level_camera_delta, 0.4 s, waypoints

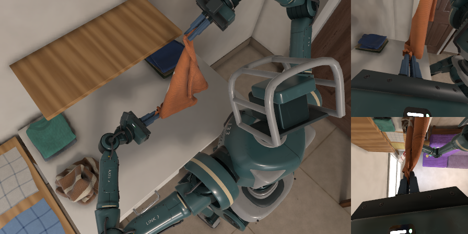R 44 553 524, -71 47 -52, 68 25 -69, 4. L -73 867 422, 68 31 66, 67 9 -74, 5. Base. Camera 1891, 1 90 43, 100 -1 0

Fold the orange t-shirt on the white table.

R496496495496504497502 L505504504500500500502 B500500500
